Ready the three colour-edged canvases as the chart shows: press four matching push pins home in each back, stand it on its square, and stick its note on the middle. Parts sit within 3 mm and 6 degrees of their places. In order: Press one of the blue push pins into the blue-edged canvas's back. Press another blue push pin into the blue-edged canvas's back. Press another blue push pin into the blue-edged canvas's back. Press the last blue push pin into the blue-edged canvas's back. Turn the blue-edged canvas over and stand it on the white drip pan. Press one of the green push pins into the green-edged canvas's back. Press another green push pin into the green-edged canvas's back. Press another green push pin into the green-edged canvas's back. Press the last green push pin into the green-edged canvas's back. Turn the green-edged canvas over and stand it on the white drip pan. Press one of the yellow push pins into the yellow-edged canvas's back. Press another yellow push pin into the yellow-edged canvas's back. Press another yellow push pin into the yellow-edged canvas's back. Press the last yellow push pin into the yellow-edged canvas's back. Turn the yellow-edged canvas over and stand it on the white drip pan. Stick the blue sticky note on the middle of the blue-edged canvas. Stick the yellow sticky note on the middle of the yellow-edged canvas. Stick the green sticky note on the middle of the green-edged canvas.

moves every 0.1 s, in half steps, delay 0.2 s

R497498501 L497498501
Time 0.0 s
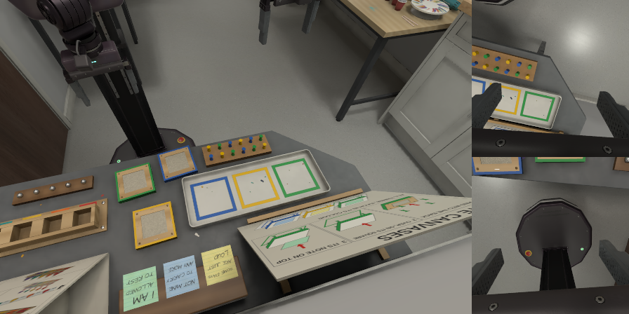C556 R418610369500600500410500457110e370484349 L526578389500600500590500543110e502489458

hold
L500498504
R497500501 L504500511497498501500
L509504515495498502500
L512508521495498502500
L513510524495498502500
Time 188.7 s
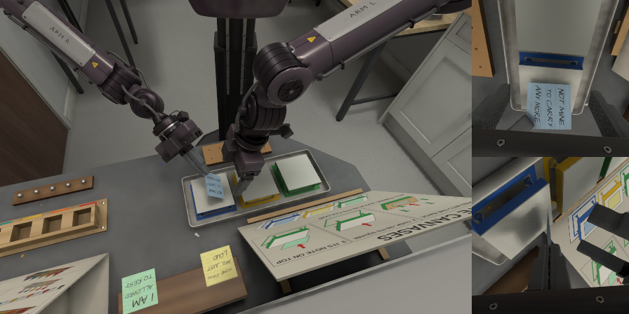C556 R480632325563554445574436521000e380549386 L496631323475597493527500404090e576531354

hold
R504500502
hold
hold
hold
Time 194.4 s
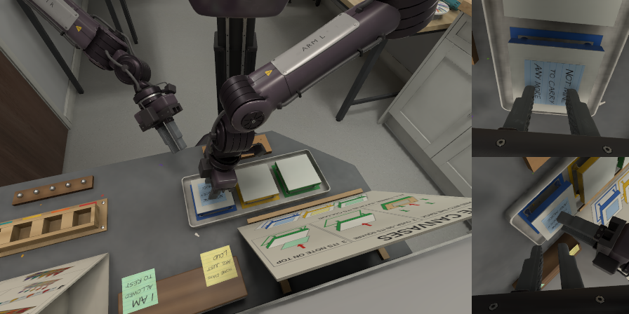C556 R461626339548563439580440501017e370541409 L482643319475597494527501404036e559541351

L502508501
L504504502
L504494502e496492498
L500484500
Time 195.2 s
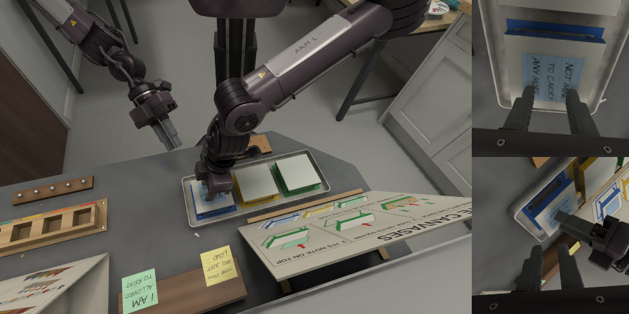C556 R460625339548563439580440501017e369540412 L479644318475597494527501404036e556541351

L496516500
L502514501
L502506501
L502504501
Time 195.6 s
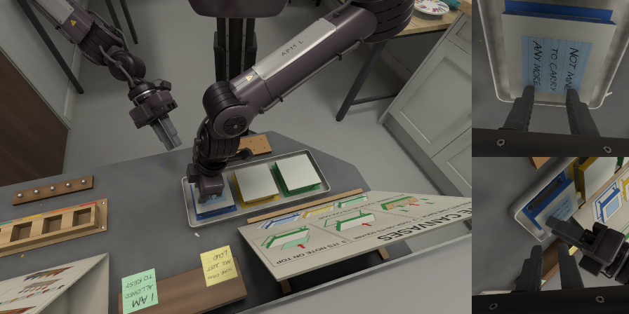C556 R460625340548563439580440501017e369540412 L475646317475597494527501404036e552543352

L502494501
L505480502
L515468505
L530466511
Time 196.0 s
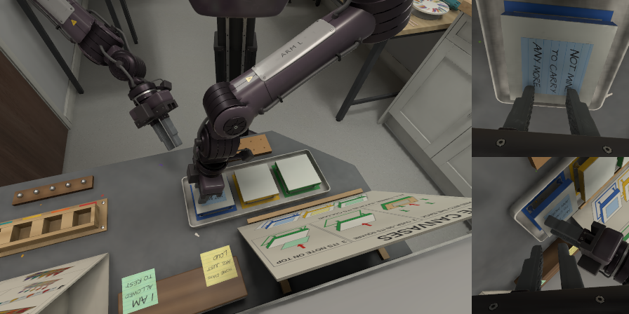C556 R460625340548563439580440501017e369540412 L475645317475597494527501404036e552543352

L547466517e547474499
R503498503 L559464520e556468502
L563466520498500499500
L559468520
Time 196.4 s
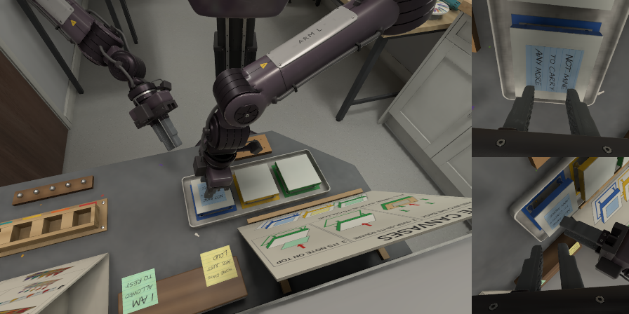C556 R460625340548563439580440501017e369540412 L481638319475597494527501404036e560538351

L545474516
L533482510
L516492507
hold
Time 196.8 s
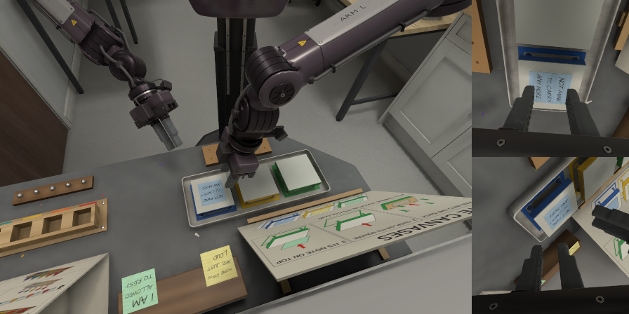C556 R460625340548563439580440501017e369540412 L494632322475596492528500404036e573532353

L501498503
hold
hold
R503500497505504494500
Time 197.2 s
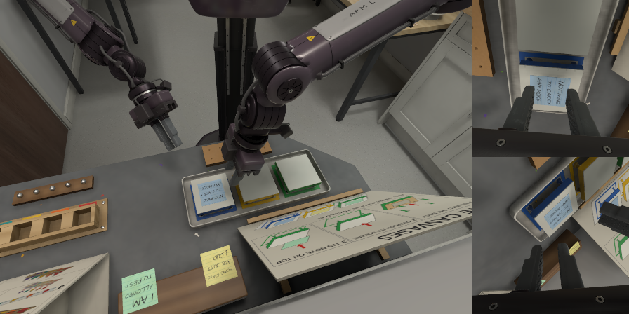C556 R460625340548563439580440501017e369540412 L495631323475597493527500404036e575531354

R504500491510510487500
R507500485515514482500
R508502482518516480500
R506502481521518479500
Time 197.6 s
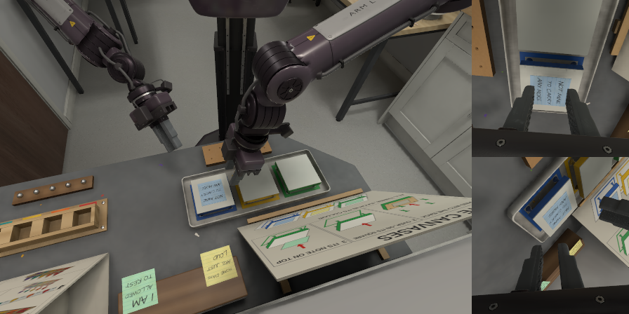C556 R460625338550563440575435494017e369540411 L496631323475597493528500404036e575531354

R506502481521518479500
R506502481521518479500
R506500481523518480500
R506500481523518480500e508498473
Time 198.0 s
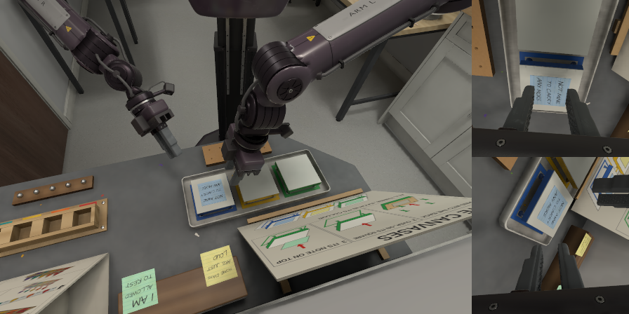C556 R461626333552563443561425473017e370541407 L496631323475597493527500404036e575531354

R509502480521518479500
R507502479523518480500
R507502484523518480500
R506502481522518481500
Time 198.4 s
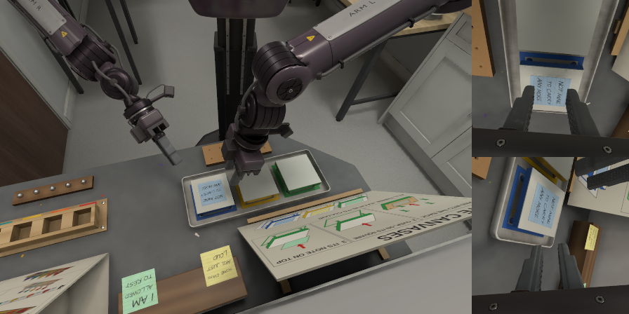C556 R463627328555563446543423453017e371541403 L496631323475597493527500404036e575531354

R508502482524518482500
R506500481524518480500
R506502481523518480500
R506502483524518482500
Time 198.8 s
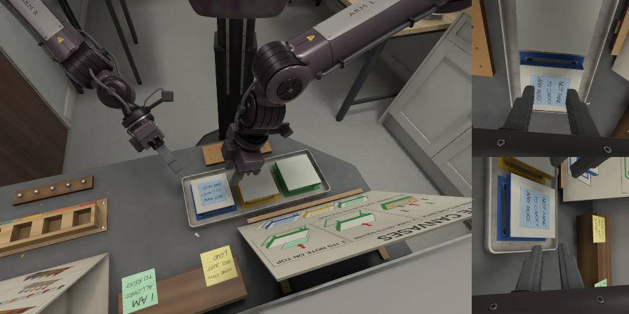C556 R464627324558564450523428435017e373542399 L495631323475597493527500404036e575531354

R506500481524518482500
R507500479524520482500
R508502482524518482500
R508502482525518483500
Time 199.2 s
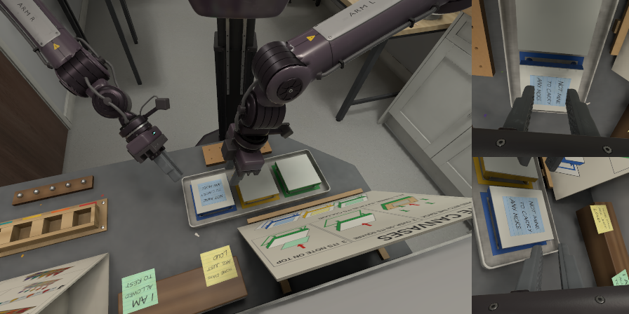C556 R465628319561564453502439421017e374543395 L496631323475597493527500404036e575531354

R506502481525518485500
R506502481525518485500
R506500481525518483500
R506500481525518483500
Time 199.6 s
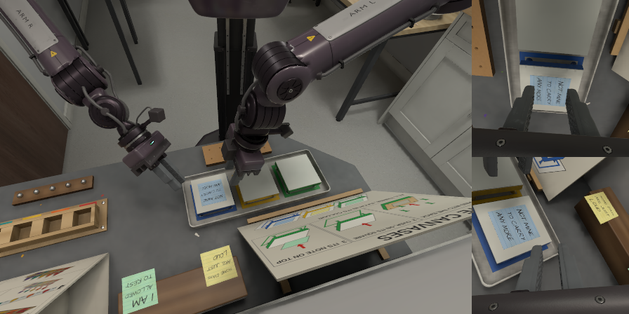C556 R466629314563564456483456412017e376544391 L496631323475597493527500404036e575531354

R506502481525518485500
R508502482525518485500
R506502481525520485500e514504478
R506500481525518485500
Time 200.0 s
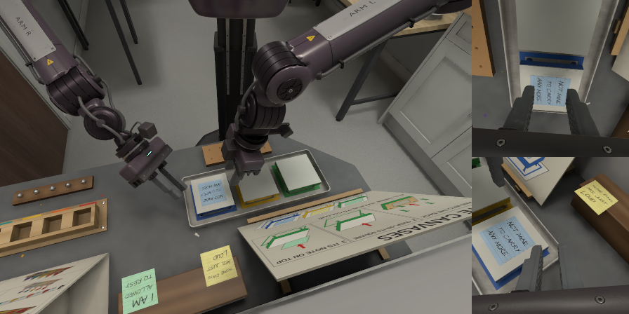C556 R467629309565564460466477409017e378546388 L495631323475597493527500404036e575531354

R506500481526518486500
R508502482526518486500
R506502483526518486500
R506500481526518486500
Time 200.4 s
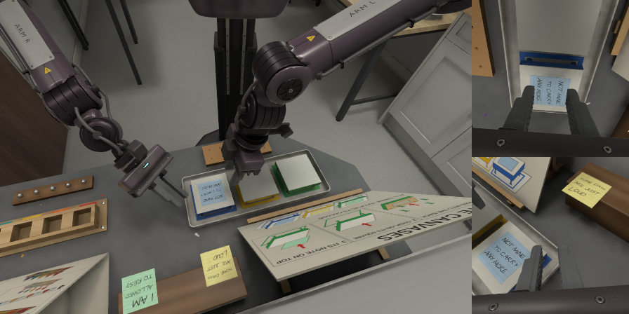C556 R468630305568564463452500412017e381547384 L496631323475597493527500404036e575531354

R506502481527518488500
R508500482527518488500
R506502481527518488500
R506502481526518487500
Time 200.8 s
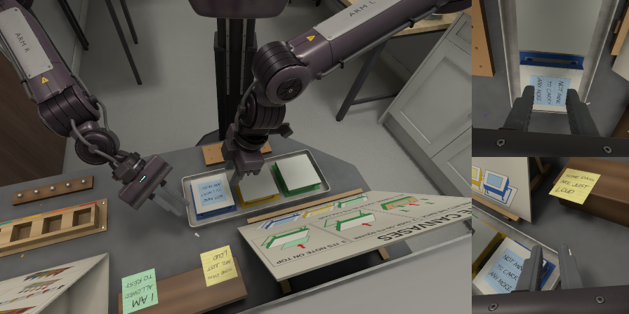C556 R469631300569564467441524423017e384549380 L495631323475597493527500404036e575531354

R506500481527518488500
R506500481527518488500
R506500481527518488500
R506502483527518488500
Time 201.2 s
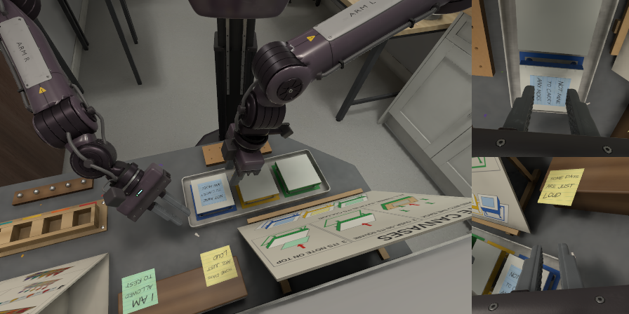C556 R470631295572563470435545439017e387552377 L495631323475597493527500404036e575531354

R508500482527518488500
R507502484529518489500e529506476
R506500481528518491500
R506500481528518491500
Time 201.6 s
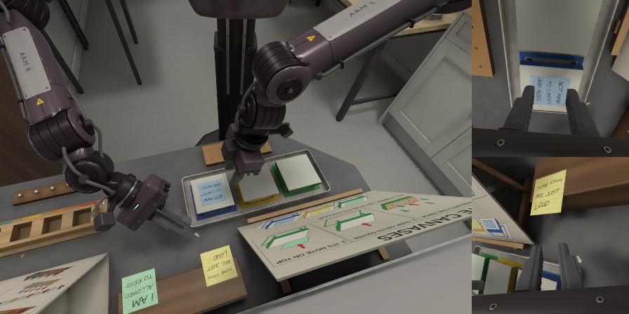C556 R471632290574562474433563460017e391555374 L495631323475597493527500404036e575531354

R506502481528518491500
R506502481528518491500
R508500482528518491500
R507500484530516492500
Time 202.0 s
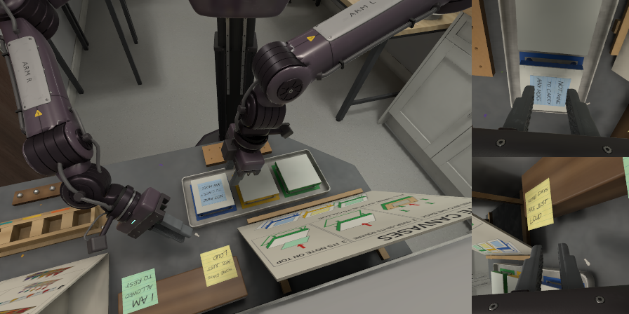C556 R472633285575562477434574485017e397556369 L496631323475597493527500404036e575531354

R506500481530516492500
R506500481527518493500
R507500485525516494500
R505500489520512496500
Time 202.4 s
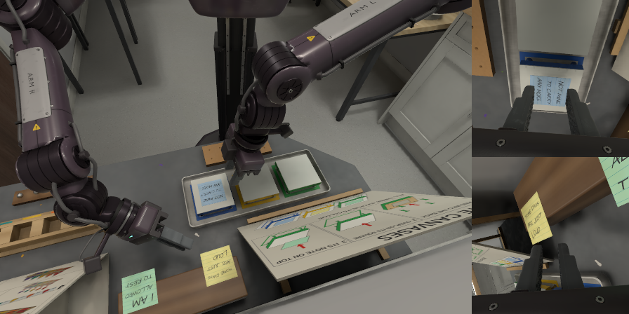C556 R473634281577561482440579511017e404558365 L496631323475597493527500404036e575531354

R505498494514508498500
R503498499507504499500
hold
hold
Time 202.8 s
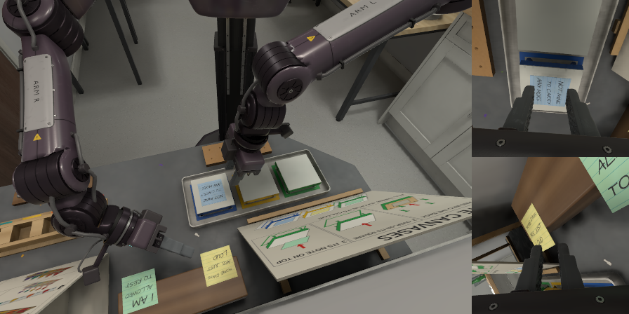C556 R474634278578561484444578527017e411558361 L496631323475597493527500404036e575531354

hold
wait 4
R516508503
R530520503
R532522502
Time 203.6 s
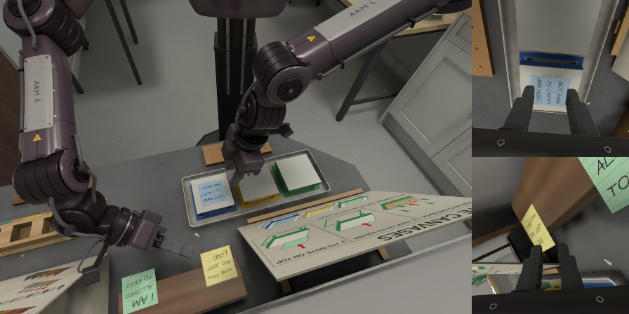C556 R474634278578561484444578527017e411558361 L496631323475597493527500404036e575531354

R527518499
R520508500
R514500502
R510492502 L501498503
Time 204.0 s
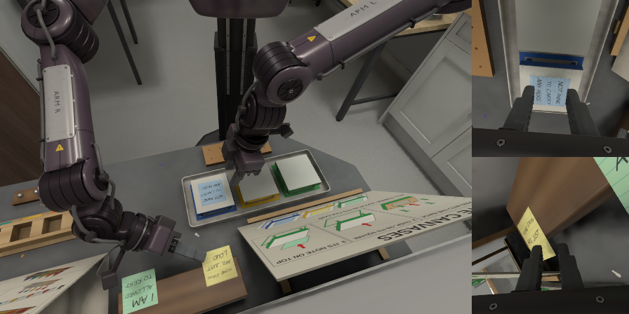C556 R481639277578561484444578527017e418561359 L496631323475597493527500404036e575531354

R509486504
R511484505
R511484505
R511488505
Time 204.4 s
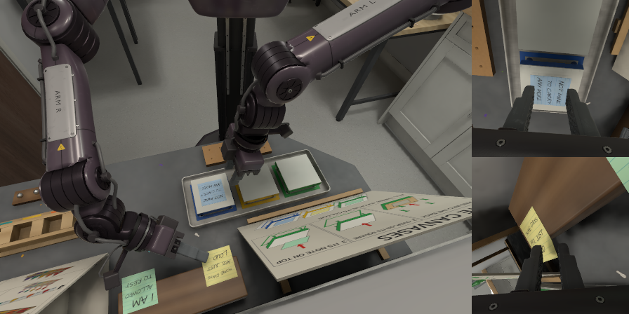C556 R482638277577561484444578527018e418561359 L495631323475597493527500404036e575531354

hold
hold
R506498505500498500483
hold
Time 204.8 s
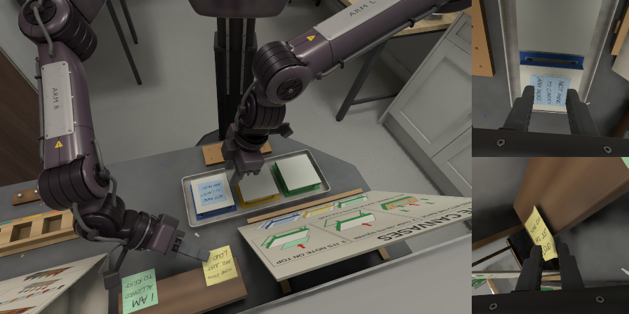C556 R482636277577561484444578527017e417560359 L496631323475597493527500404036e575531354

hold
hold
hold
hold
